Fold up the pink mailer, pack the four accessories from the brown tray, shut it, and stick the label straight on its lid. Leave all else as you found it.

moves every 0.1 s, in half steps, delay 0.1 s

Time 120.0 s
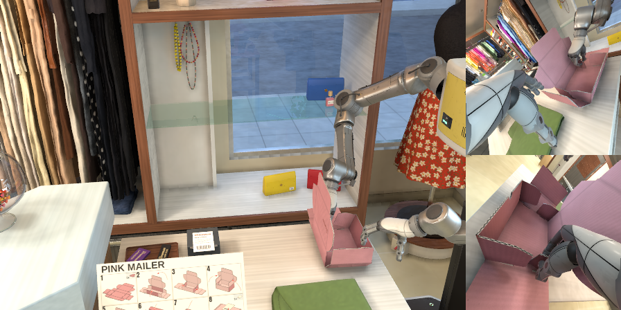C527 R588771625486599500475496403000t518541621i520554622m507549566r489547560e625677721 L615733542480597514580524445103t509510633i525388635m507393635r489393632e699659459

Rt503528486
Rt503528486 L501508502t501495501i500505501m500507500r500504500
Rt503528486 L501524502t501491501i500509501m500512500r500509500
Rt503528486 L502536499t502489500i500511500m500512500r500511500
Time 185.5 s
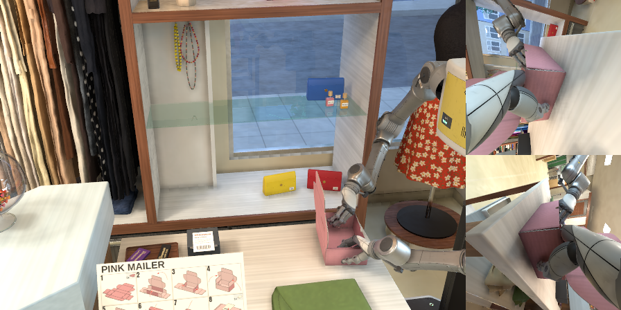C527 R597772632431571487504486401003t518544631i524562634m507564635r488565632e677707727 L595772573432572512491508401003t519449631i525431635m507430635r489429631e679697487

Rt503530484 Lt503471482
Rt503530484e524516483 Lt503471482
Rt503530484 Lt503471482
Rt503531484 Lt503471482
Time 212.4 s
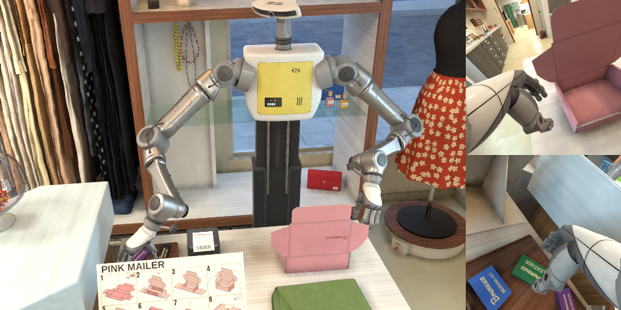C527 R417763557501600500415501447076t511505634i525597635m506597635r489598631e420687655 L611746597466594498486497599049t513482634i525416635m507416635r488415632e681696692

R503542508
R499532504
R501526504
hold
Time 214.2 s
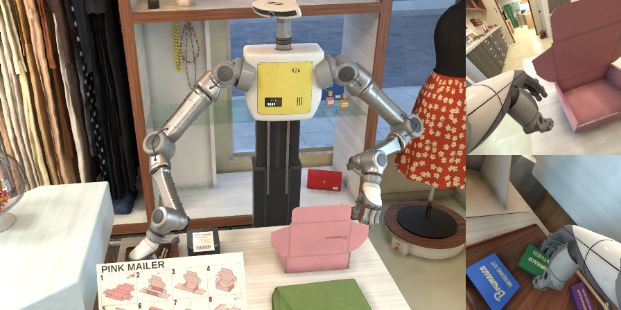C527 R417775558500600500415500447056t512513634i525585635m506585635r489584631e425692655 L611746597465594498486497599049t513482634i525416635m507416635r488415632e681696692

Rt504545486i498475494m500488497r500493499
Rt505546485i498472493m500485496
Rt504544486
Rt504541488i498474494m500486497
Rt503537490i498477495m500487497r500494499
R501498504t502530493i499481496m500489498r500495499
R501474504t501526494i499483497m500491498r500496500
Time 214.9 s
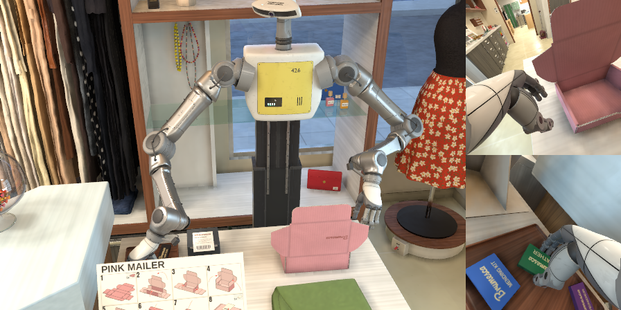C527 R417775558500600500415500448052t513516634i525584635m506584635r489585631e425692655 L611746597465594498486497599049t513482634i525416635m507416635r488415632e681696692

R501446502t501522496i499486498m500492499r500497500
R503426501500498500500t501519497i499488498m500494499e468466505
R506418504500494500500t501525496i499485498m500492499r500496499e464460507
R513410506500486500500t502529494i499483497m500491498e463454509
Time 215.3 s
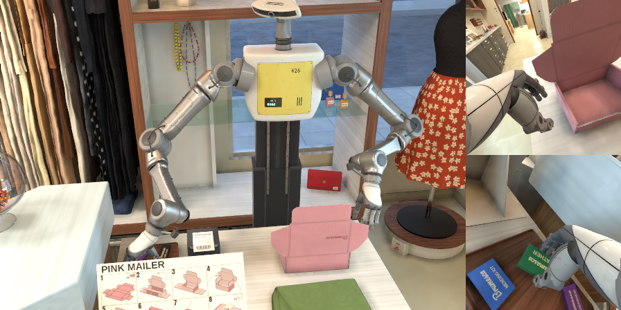C527 R417765558500600499415500447053t513515634i525583635m507584635r489584631e420688656 L611746597466594498486497599049t513482634i525416635m507416635r488415632e681696692

R526410508500480500500t503535492i498480496m500490498r500495499e464454511
R552430515502476499500t503536491m499490497e474468511
R579456525502474499500t503536492e487486511
R594478530502476499500t503535492e498500507
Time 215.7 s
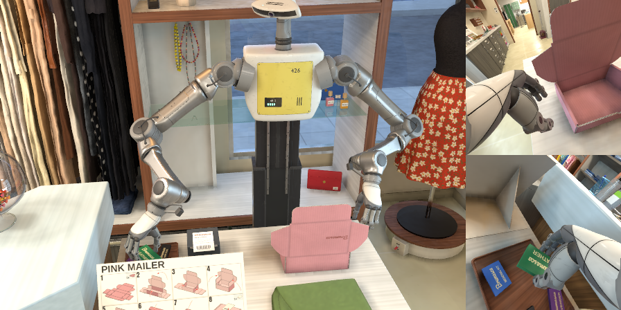C527 R424747560500600499423500436052t513515634i525583635m507584635r489584631e413679660 L611746597466594498486497599049t513482634i525416635m507416635r488415632e681696692

R599492532502478499500t503535492e505512502
R599498532500478500500t502534492i499481496e511518500
R599500532500478500500t502533493i499482497m500491498r500496500e514520497
R599500532501480497500t502532493
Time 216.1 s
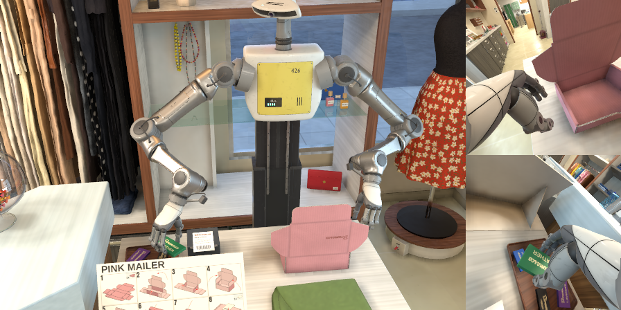C527 R444745566499600499435499424052t513515634i525583635m506583635r489584631e413681661 L611746597466594498486497599049t513482634i525416635m507416635r488415632e681696692

R599500532501480497500t502531493
R599500532502478499500t502531494i498483497
R597498533500478500500t502530494e524524485
R596498531500480500500t502529494i499484497m500492498e527524482
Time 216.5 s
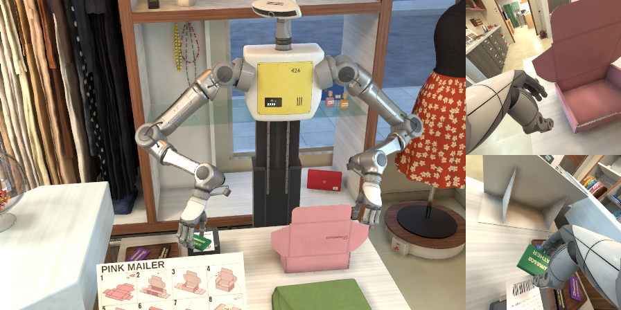C527 R466745573500600500448500414052t513515634i525583636m506584635r489584631e418687660 L611746597466594498486497599049t513482634i525416635m507416635r488415632e681696692

R596498531501480497500t502529494e533528480
R598498530501480497500t502529494e536528481
R596500531500480500500t502529494e541530477
R598500529500480500500t502529494e546530475
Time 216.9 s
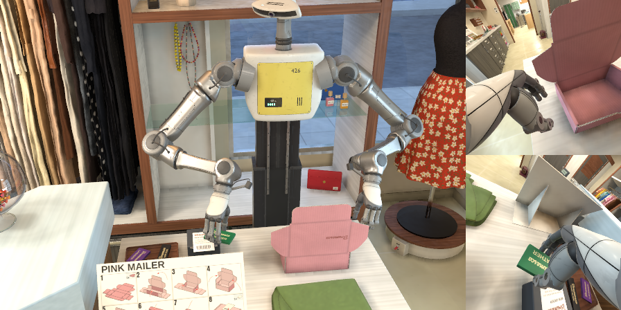C527 R488745580500600499462500407052t513515634i525583636m506584635r489584631e425693656 L611746597466594498486497599049t513482634i525416635m507416635r488415632e681696692

R599502526502480499500t502529494e551532471
R599502522502480499500t502529494e557530469
R599502515499482498500t502529494e561528467
R600504511499484498500t502529494e566526465
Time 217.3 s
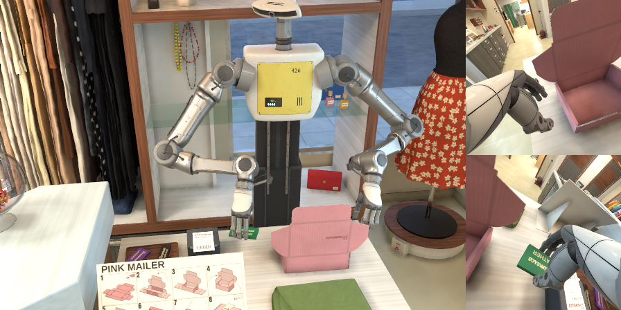C527 R510745585500600500477500403052t513515634i525583636m506584635r489584631e436700650 L611747597466594498486497599049t513482634i525416635m507416635r488415632e681696692

R599506509500484500500t502529494e570524464
R600506506500484500500t502529494e574520463
R599508503501486497500t502529494e574516465
R599508503501486497500t502529494e576514468
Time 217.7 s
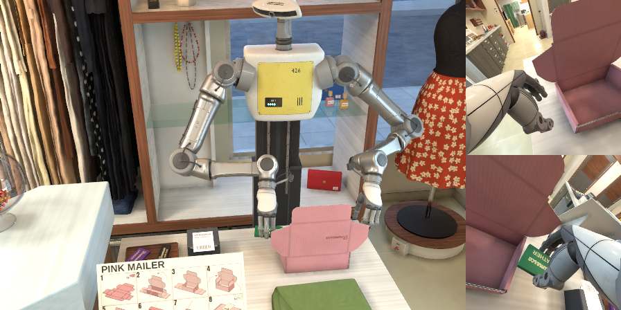C527 R532747587500600499489499401052t513515634i525583636m506584635r489584631e452705643 L611746597466594498486497599049t513482634i525416635m507416635r488415632e681696692

R599506504500486500500t502529494e576510470
R599506504500484500500t502529494e577506472
R594512502499486498500t502529494e575504477
R582530502499488498500t502529494e564506488
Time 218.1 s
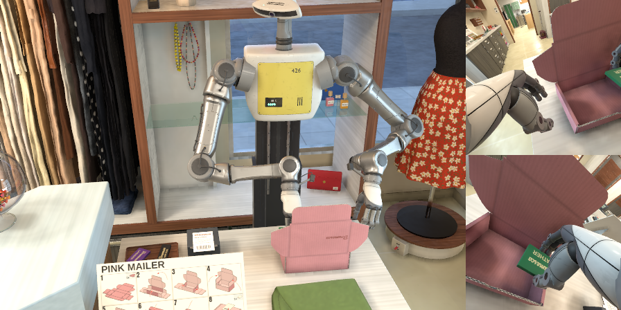C527 R554749587499600500500500400052t513515634i525583636m506584635r489584631e469708636 L611746597465594498486497599049t513482634i525416635m507416635r488415632e681696692

R565548502499490498500t502529494e552508498
R536568504499494498500t502529494e531512510
R511578502t502529494e512514517
R499574503t502529494e507512519
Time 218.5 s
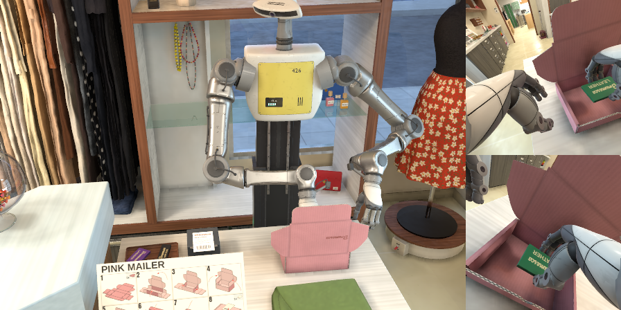C527 R569759588499600500507500400052t513515634i525583636m506584635r489584631e481710635 L611747597465594498486497599049t513482634i525416635m507416635r488415632e681696692

R494560502t502529494e504510516
R494540502t502529494
R497522503t502529494
R499510503t502529494
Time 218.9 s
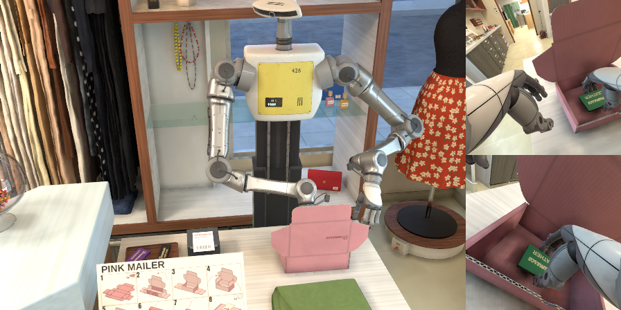C527 R570773588500600500507500400052t513515634i525583636m506584635r489584631e483712638 L611747597465594498486497599049t513482634i525416635m507416635r488415632e681696692

R496502501t502529494
Rt502529494
Rt502529494
Rt502529494
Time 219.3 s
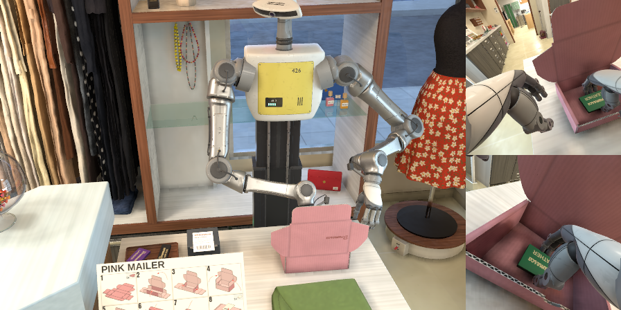C527 R569774588500600500507500400052t513515634i525583636m506584635r489584631e483712639 L611747597465594498486497599049t513482634i525416635m507416635r488415632e681696692

Rt502529494
Rt502529494
R496498501t502529494
Rt502529494
Rt502529494
Rt502529494
Rt502529494
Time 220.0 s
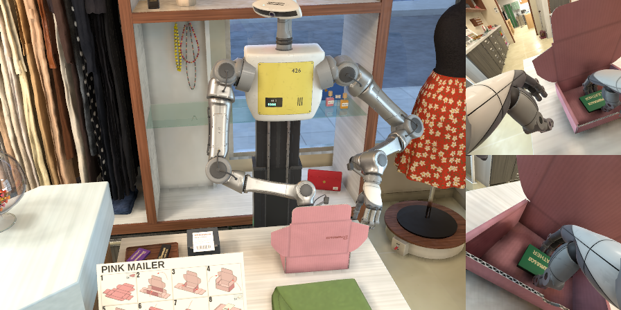C527 R569774588500600500507500400052t513515634i525583636m506584635r489584631e482712639 L611747597465594498486497599049t513482634i525416635m507416635r488415632e681696692

Rt501515498i499492499m500496499r500498500
Rt500499500i500499500m500499500r500499500
Ri500501500m500501500r500501500
hold
Rt500501500i500501500m500502500r500502500
Rt500500499i500501500r500502500
R497498503t499496500i500506500m500505500r500505500
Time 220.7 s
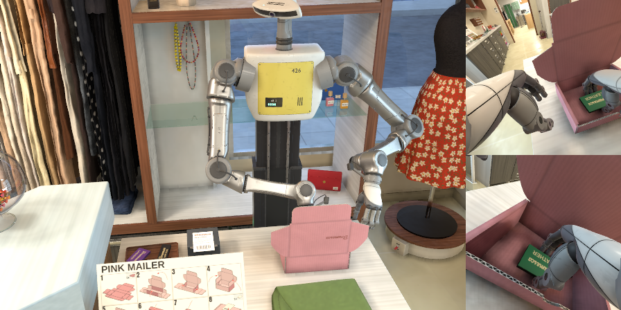C527 R569774588500600500507500400057t512512634i525584636m507585635r489585632e482712639 L611747597465594498486497599049t513482634i525416635m507416635r488415632e681696692

Rt499495500i500509500m500507500r500507500
Rt500497500i500506500m500505500
Rt500501500i499502500
hold
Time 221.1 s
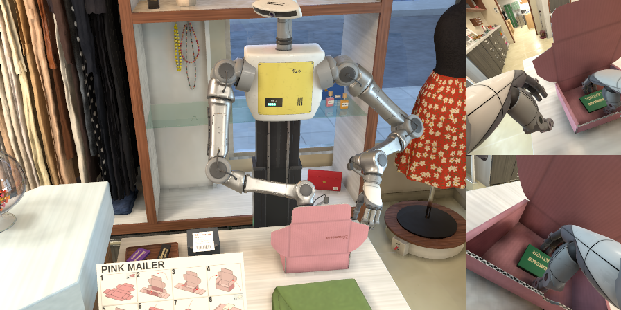C527 R569774588500600500507500400068t512508634i526592636m507592635r489592632e482712639 L611746597465594498486497599049t513482634i525416635m507416635r488415632e681696692

hold
R498484501
R498460501
R499438503e491488482
R499418503e492482477
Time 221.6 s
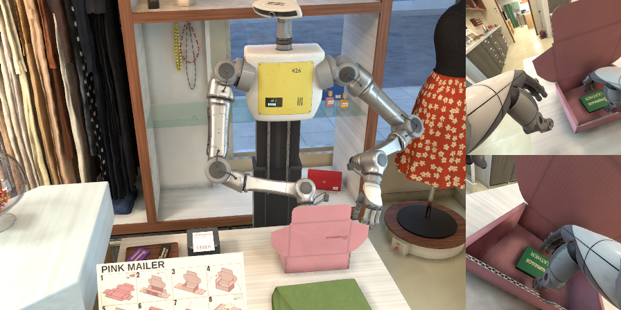C527 R569770588500600500507500400066t512510634i525592636m507592635r489593632e482712638 L611747597465594498486497599049t513482634i525416635m507416635r488415632e681696692

R484414502500504500500e485484482
R458420500500508500500e473488489
R432440501500514500500e455494499
R411466500501520502500e443498514
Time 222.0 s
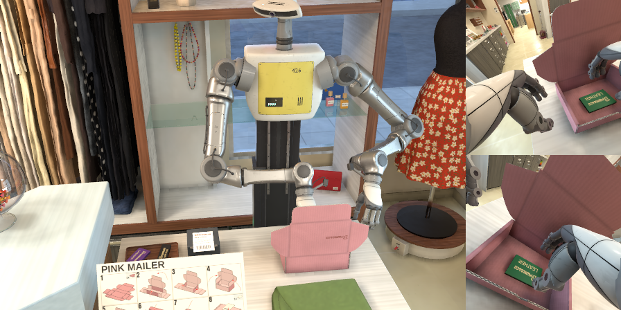C527 R565753588501600499504499400066t512510634i525592636m507592635r489593632e477709635 L611747597465594498486497599049t513482634i525416635m507416635r488415632e681696692

R398484501501524502500e438498522
R396492501501524502500e434498528
R396492501501524502500e434496530
R396492501501522502500e434492530
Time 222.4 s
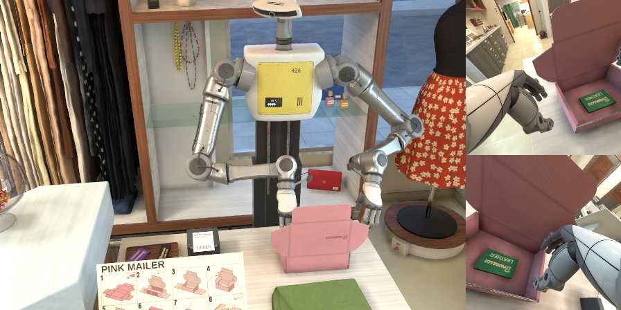C527 R545748587501600499488500401066t512510634i525592636m507592635r489593632e463709640 L611746597465594498486497599049t513482634i525416635m507416635r488415632e681696692

R396492499500524500500e435490532
R396492501500524500500e439490533
R397492503501526502500e443488536
R398492505501528502500e449488535
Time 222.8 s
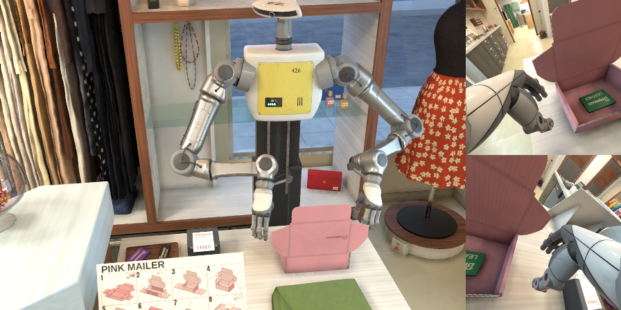C527 R522746587501600500471500404066t512510634i525592636m507592635r489593632e448707647 L611747597465594498486497599049t513482634i525416635m507416635r488415632e681696692

R400494504501530502500e452488537
R400496504501532502500e456488537
R401498508501534502500e460488538
R405498509498534501500e464490536
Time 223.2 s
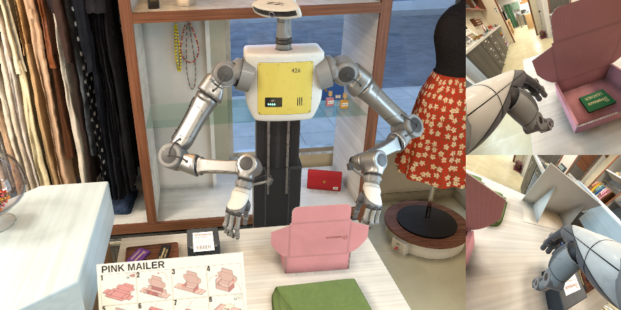C527 R500745588501600500450501414066t512510634i525592636m507592635r489593632e437704656 L611746597465594498486497599049t513482634i525416635m507416635r488415632e681696692

R408500510498534501500e468490535
R410500509501534502500
R410498509501534502500
R410500509501536502500
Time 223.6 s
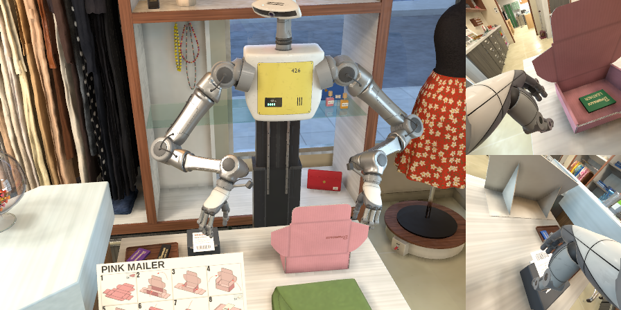C527 R479745589501600500429501429066t512510634i525592636m507592635r489593632e429701665 L611746597465594498486497599049t513482634i525416635m507416635r488415632e681696692

R410500509501536502500e479488525
R412500509501534502500e477484523
R410498509499534503500e480488522
R410498509499534503500e484490521
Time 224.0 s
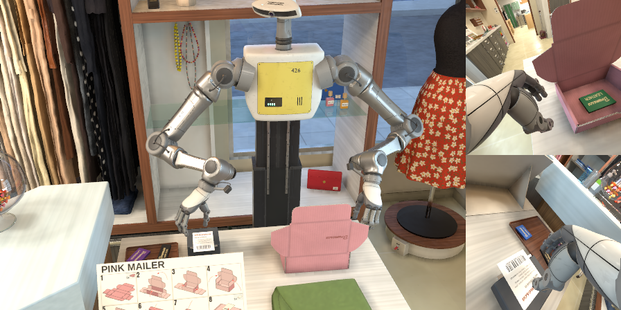C527 R459745591501600500413501451066t512510634i525592636m507592635r489593632e424699671 L611746597465594498486497599049t513482634i525416635m507416635r488415632e681696692

R412500509500534500500e487492517
R416504509500534500500e490494514
R426514508501534502500e498500507
R439528507501534502500e509508501
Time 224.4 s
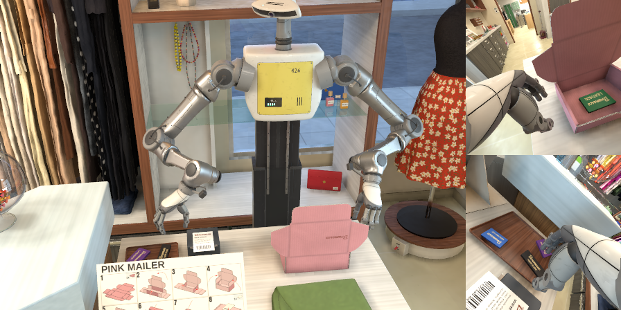C527 R440746592501600500403501475066t512510634i525592636m507592635r489593632e421697676 L611746597465594498486497599049t513482634i525416635m507416635r488415632e681696692

R455548506501534502500e522520496
R473568501499534503500e534532488
R487560500499526503500e531528487
R496530501499512503500
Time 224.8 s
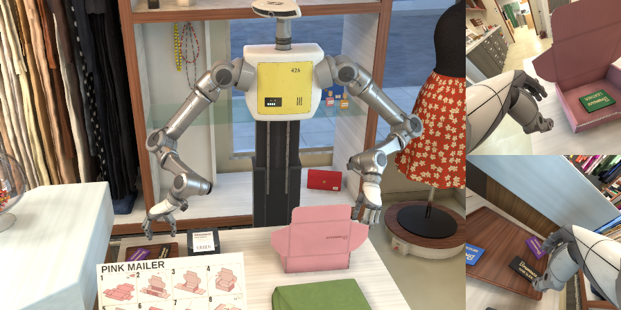C527 R429756593501600500400501501066t512510634i525592636m507592635r489593632e425701676 L611746597466594498486497599049t513482634i525416635m507416635r488415632e681696692

hold
R501498504500500500500
hold
hold
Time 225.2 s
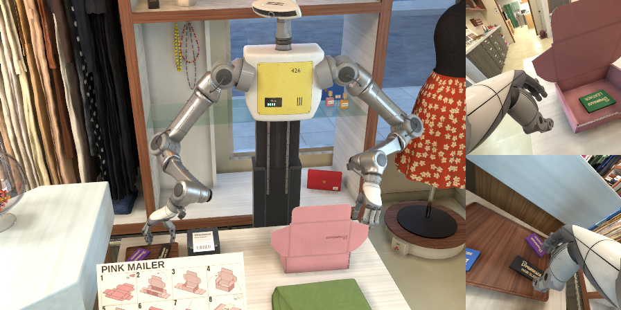C527 R428760593500600500400500507066t512510634i525592636m507592635r489593632e427702675 L611746597466594498486497599049t513482634i525416635m507416635r488415632e681696692

hold
R502498499
hold
R503498501
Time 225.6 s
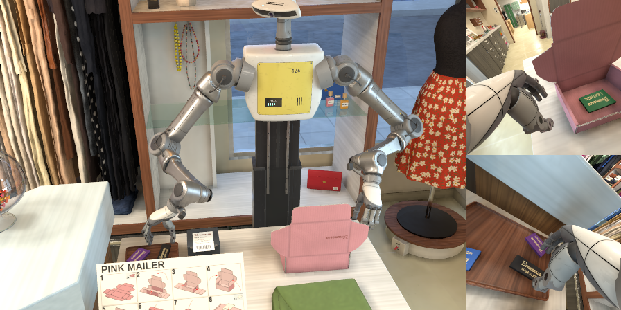C527 R429760593500600500400500507066t512510634i525592636m507592635r489593632e427703675 L611746597466594498486497599049t513482634i525416635m507416635r488415632e681696692

hold
hold
hold
R500528500500502500500t501504500i500498500m500496500r500497500
R501556497t501506500i500496500m500495500r500495500
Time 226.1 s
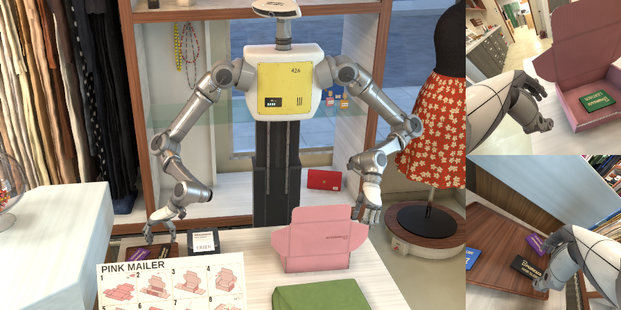C527 R429760593500600500400500507066t512510634i525592636m507592635r489593632e427703675 L611746597466594498486497599049t513482634i525416635m507416635r488415632e681696692

R502556499500502500500m500495500
R501542502t501504500i500496500m500496500r500495500
R501532502t500501500i500500499m500499500
R501526502t500508499i500496499m500497499e505502496
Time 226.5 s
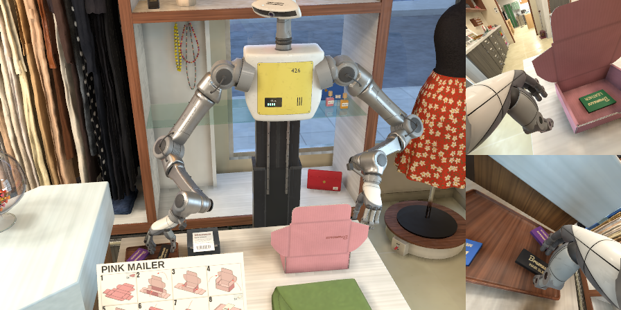C527 R429771592501600501400501508055t513516634i525588636m507586635r489587632e431706674 L611746597466594498486497599049t513482634i525416635m507416635r488415632e681696692

R501514502498500501500t500500501i500499500m500499500
Rt500503500i500497500m500498500
Rt500497501m500501501
hold
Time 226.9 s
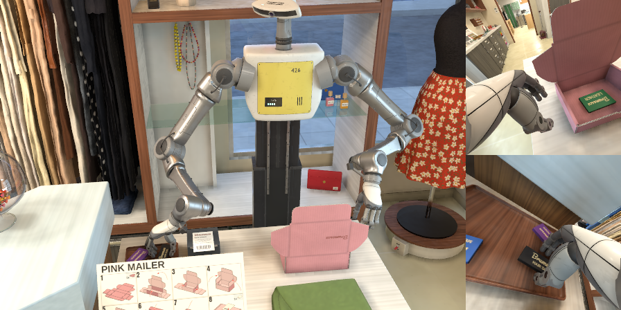C527 R429774592500600500400500508049t514520634i525586635m507584635r489585632e432706674 L611746597465594498486497599049t513482634i525416635m507416635r488415632e681696692

Rt500499500m500499500r500498500
Rt501504500i500496500m500495500r500494500
Rt501507500i500493500m500492500r500491500
Rt502511500i500490500m500489500r500490500
Rt502511500i500489500m500489500
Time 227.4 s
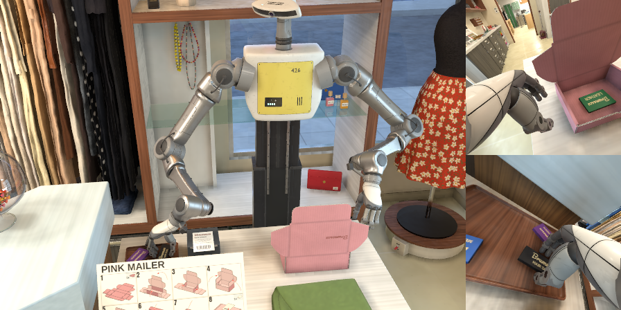C527 R429774592500600500400500508044t514521634i525581635m506580635r489580632e432706674 L611746597465594498486497599049t513482634i525416635m507416635r488415632e681696692

Rt501507499i500498500m500499500
Rt502524493i499490497m500495498r500497500
Rt504540485i498482494m500491496
Rt505543482i498478493m500488496r500492498
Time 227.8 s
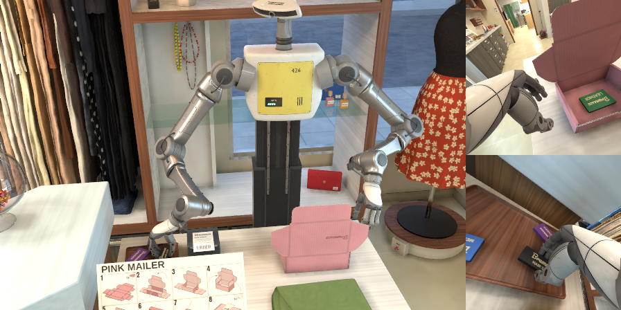C527 R429774592501600499400501508032t514526634i525574635m506574635r489574632e432706674 L611746597465594498486497599049t513482634i525416635m507416635r488415632e681696692

Rt505543482i498476492m499486495r500491497
Rt505542482
Rt505542482
Rt505542482r500493498
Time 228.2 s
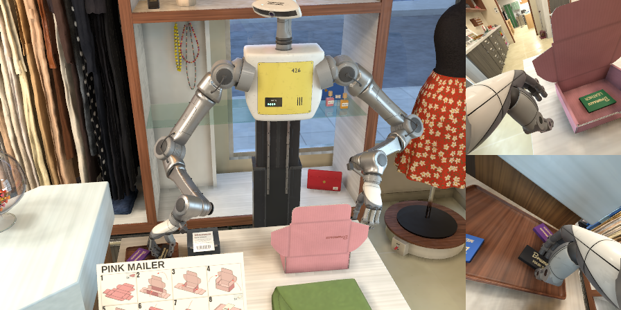C527 R429775592500600499400501508030t515527634i525573635m506573635r489573631e432706674 L611746597465594498486497599049t513482634i525416635m507416635r488415632e681696692

R499498504t504541483i498478493m500487496
R499474504t504540483m500488496
R499446503t504540484
R501426502500496500500t503537486i498480493m500489496
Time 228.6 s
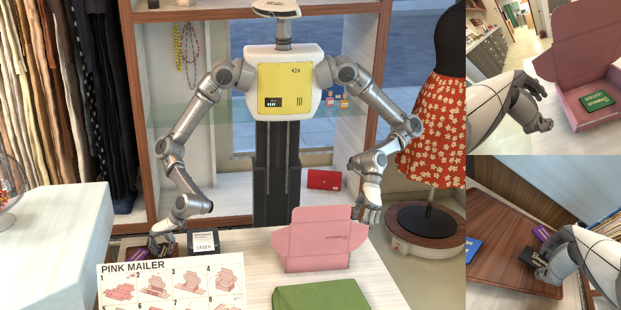C527 R429771592500600500400500508030t515527634i525573635m506573635r489573631e431706674 L611746597466594498486497599049t513482634i525416635m507416635r488415632e681696692

R505418502500490500500t503536486r500494498e471474502
R511414502500480500500t503536486e463468503
R522416501500470500500t503536486e465468504
R540436500502466499500t503537486e477476500
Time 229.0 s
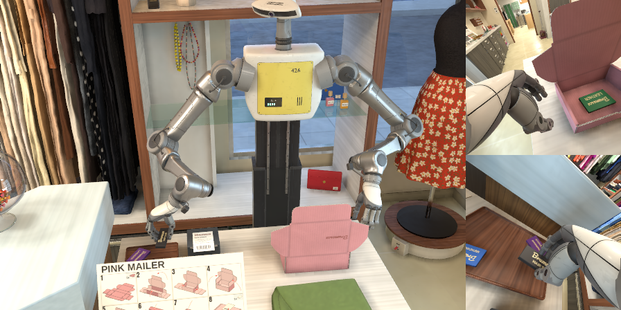C527 R431753592500600499400500497030t515527634i524573635m506573635r488573631e425701676 L611746597465594498486497599049t513482634i525416635m507416635r488415632e681696692

R559456500502464499500t503537486e488486491
R575476496500464500500t503537486e500498487
R587490494500464500500t503537486e510506481
R592498495500464500500t503537486e515510477
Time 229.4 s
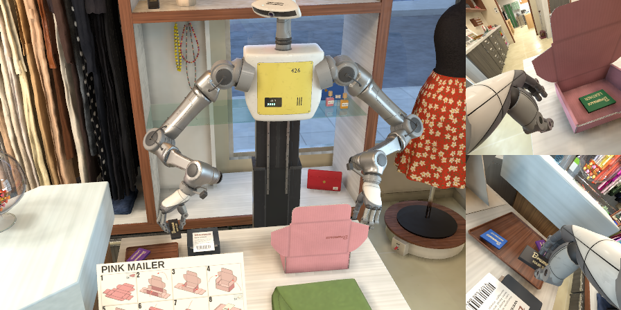C527 R445745591500600499405500470030t515527634i524573635m506573635r488573631e422697675 L611746597466594498486497599049t513482634i525416635m507416635r488415632e681696692

R592500495500464500500t503537486e518510474
R592498495501464497500t502537486e520510472
R592498495501466497500t502537486e521510471
R592498495499466498500t502537486e523512470
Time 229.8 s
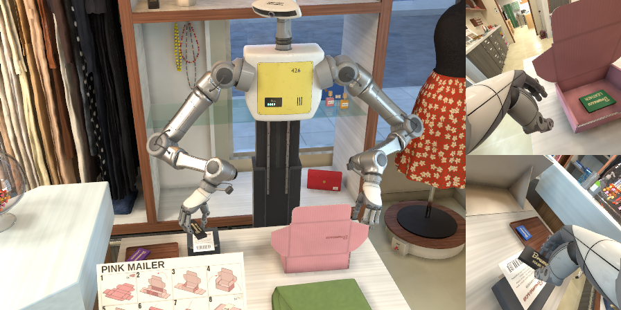C527 R465745590500600500416500445030t515527634i524573635m506573635r488573631e426700669 L611746597466594498486497599049t513482634i525416635m507416635r488415632e681696692

R590500495499464498500t502537486e523510470
R590500495499464498500t502537486e526510467
R592498495499464498500t502537486e528508465
R594498496499464498500t502537486e533510461
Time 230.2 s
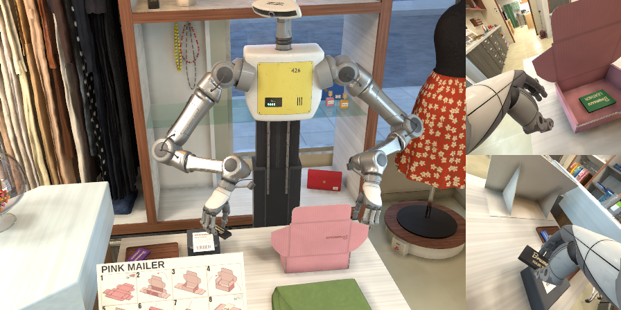C527 R485745588500600500434499425030t515527634i524573635m506573635r488573631e431702662 L611746597466594498486497599049t513482634i525416635m507416635r488415632e681696692

R594500496499466498500t502537486e537510461
R599500496501466497500t502537486e543510459
R601500497501468497500t502537486e546510458
R602504499499470498500t502537486e553512458
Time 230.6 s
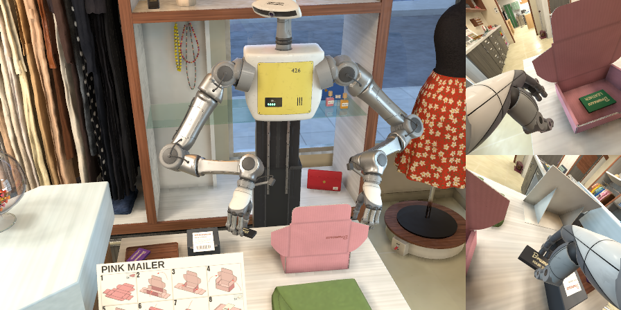C527 R507745587500600500456500410030t515527634i524573635m506573635r488573631e439704654 L611746597466594498486497599049t513482634i525416635m507416635r488415632e681696692

R602506499499472498500t502537486e556512461
R603506501499474498500t501537486e561510463
R601506504499474498500t501537486e564508464
R601506504500476500500t501537486e564508466
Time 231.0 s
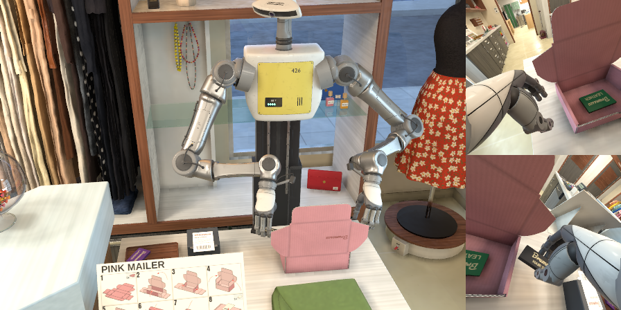C527 R530747587500600500476500403030t515527634i524573635m506573635r488573631e452707645 L611746597465594498486497599049t513482634i525416635m507416635r488415632e681696692

R601508502499476498500t501537486e567506467
R601508502499476498500t501537486e568502469
R599508503499478498500t501537486e568500471
R593518505499478498500t501537486e566500476
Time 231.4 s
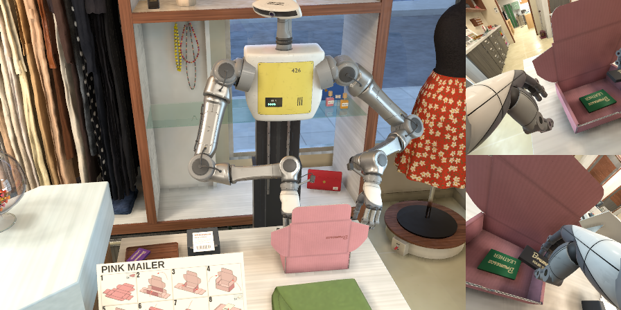C527 R553749587499600500494499400030t515527634i524573635m506573635r488573631e467708638 L611746597465594498486497599049t513482634i525416635m507416635r488415632e681696692

R582532504501480497500t501537486e558500483
R556554501501486497500t501537486e540506498
R526572501499494498500t501537486e523512511
R505572502t501537486e510512516
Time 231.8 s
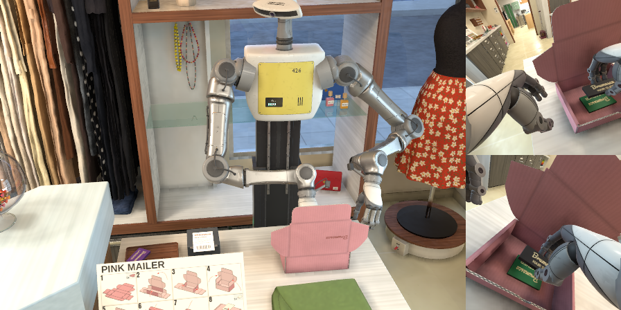C527 R569759587499600500507500400030t515527634i524573635m506573635r488573631e480709634 L611747597465594498486497599049t513482634i525416635m507416635r488415632e681696692

R497562503t501536486
R494542502t500536486
R496524501t500537486
Rt500537486
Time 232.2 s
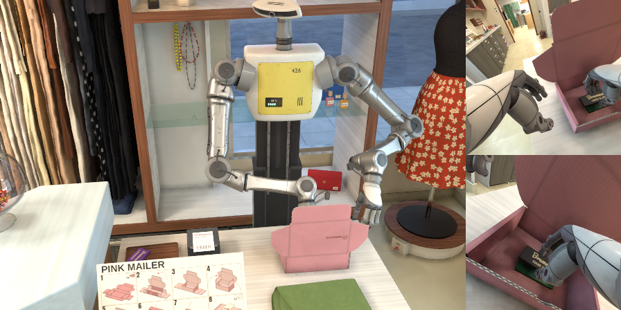C527 R569770587500600500507500400030t515527634i524573635m506573635r488573631e482711637 L611746597465594498486497599049t513482634i525416635m507416635r488415632e681696692

R496502501t500537486
Rt500537486
Rt500537486
R499498503t500537486
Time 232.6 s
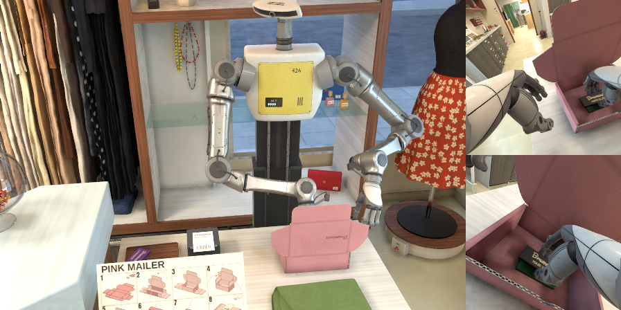C527 R569771587500600500507500400030t515527634i524573635m506573635r488573631e482712638 L611747597465594498486497599049t513482634i525416635m507416635r488415632e681696692

Rt500537486
Rt500536486
R497498503t500536486
Rt500536486
Rt500537486
Rt499536486
Rt499536486
Rt499519495i500490497m500494498r500497499
Rt500501500i500500501m500499500r500499500
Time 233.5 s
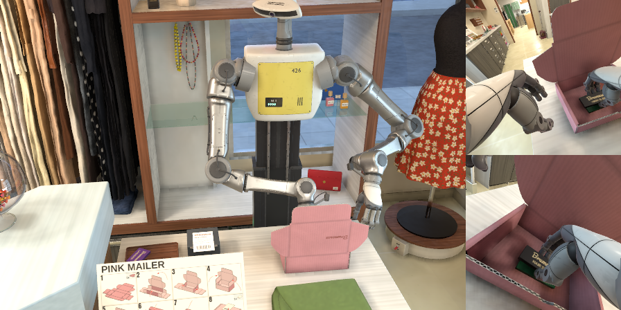C527 R569771588500600500507500400030t515527634i524573635m506573635r488573631e482712638 L611747597465594498486497599049t513482634i525416635m507416635r488415632e681696692

Rt500499500i500501500m500501500r500501500
hold
Rt500501500i500501500m500501500r500501500
Rt500500499i500501500m500501500r500502500
